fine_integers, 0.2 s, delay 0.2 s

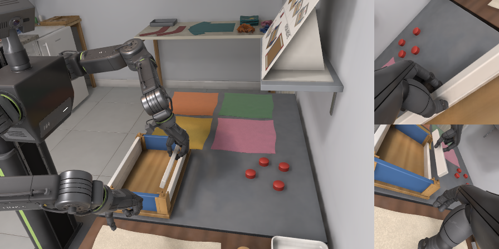R 507 -332 127, 0 0 -100, 51 86 0, 58, tips 12 4 105, 20 74 106, 6 74 105, -8 34 55, -18 33 50. L 567 -45 115, -28 0 -96, -96 -8 27, 9, tips 13 -27 105, 21 -47 106, 5 -49 105, -8 -36 47, -18 -35 43. Base. Camera 812 -799 713, -21 83 -52, 98 21 -7
50674,-33207,12738,8248,30272,47,5751,1238,409,10455,1996,7405,10565,563,7435,10494,-807,3421,5518,-1751,3297,5021,56672,-4511,11484,21560,-19960,-3053,896,1305,-2658,10487,2077,-4706,10589,548,-4924,10538,-812,-3578,4657,-1834,-3473,4255,0,0,0

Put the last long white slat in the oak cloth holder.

50666,-33177,12752,8246,30273,46,5745,1249,499,10448,1995,7337,10561,481,7372,10493,-808,3421,5516,-1731,3299,5035,56753,-4653,10632,21526,-19924,-3146,0,1742,-4545,9801,1698,-3260,9971,496,-4427,10314,-823,-3503,4713,-1789,-3403,4321,1,1,-1
